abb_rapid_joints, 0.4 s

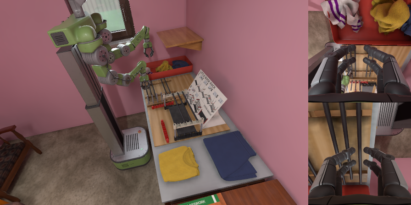R joints -57 10 29 51 144 110 21, 338 193 75, 0 -1 -100, -100 -1 0, 19, tips 18 -17 147, 18 17 147, -18 17 147, -18 -18 147. L joints 36 -7 83 36 122 146 -94, 446 463 292, 0 0 -100, 100 0 0, 18, tips 18 17 147, 18 -17 146, -18 -17 146, -18 17 146. Torso joints 831. Base. Camera 323 -1078 952, 4 75 -66, 98 -17 -13
T_ROB_R: MoveAbsJ [-56.7,9.7,29.2,51.2,144.3,110.0,20.7], vmax, fine, tool0;
T_ROB_R: g_MoveTo 18.7;
T_ROB_R: Set_thumb [18.4,-17.4,146.6];
T_ROB_R: Set_index [18.4,17.4,146.9];
T_ROB_R: Set_middle [-18.4,17.3,146.6];
T_ROB_R: Set_ring [-18.4,-17.6,146.6];
T_ROB_L: MoveAbsJ [36.0,-6.9,83.2,35.6,121.9,145.6,-94.4], vmax, fine, tool0;
T_ROB_L: g_MoveTo 17.7;
T_ROB_L: Set_thumb [18.4,16.9,146.5];
T_ROB_L: Set_index [18.4,-16.8,146.4];
T_ROB_L: Set_middle [-18.4,-17.2,146.3];
T_ROB_L: Set_ring [-18.4,17.1,146.4];
Set_torso [830.6];
Set_base [0.0,0.0,0.0];

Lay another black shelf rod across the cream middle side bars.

T_ROB_R: MoveAbsJ [-56.8,10.5,28.4,50.7,145.1,108.7,21.4], vmax, fine, tool0;
T_ROB_R: g_MoveTo 19.0;
T_ROB_R: Set_index [18.4,17.3,146.9];
T_ROB_R: Set_middle [-18.4,17.8,146.7];
T_ROB_R: Set_ring [-18.4,-18.2,146.5];
T_ROB_L: MoveAbsJ [36.0,-6.9,83.2,35.5,121.9,145.7,-94.4], vmax, fine, tool0;
T_ROB_L: g_MoveTo 17.8;
T_ROB_L: Set_thumb [18.4,16.1,146.5];
T_ROB_L: Set_index [18.4,-16.6,146.4];
T_ROB_L: Set_middle [-18.4,-16.6,146.3];
T_ROB_L: Set_ring [-18.4,17.2,146.4];
